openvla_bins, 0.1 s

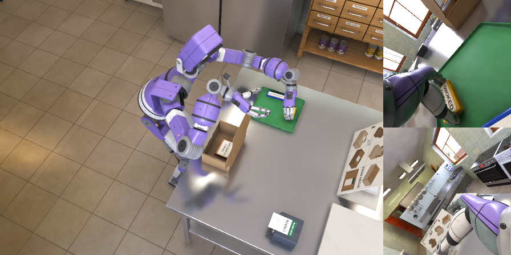R 312 -117 1613, 96 -13 25, 23 87 -43, 96, tips 15 -12 123, 21 106 124, 4 106 125, -13 107 122. L 566 -92 2147, 32 63 71, 37 -77 51, 81, tips 16 0 125, 21 -98 126, 4 -95 125, -13 -94 122. Base. Camera 1753, -3 -57 -82

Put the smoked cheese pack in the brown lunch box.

128 128 128 128 128 128 255 128 128 128 128 128 128 128 128 128 128 128 128 128 124 123 127 127 128 176 128 128 128 128 128 128 128 129 127 128 129 128 128 128 128
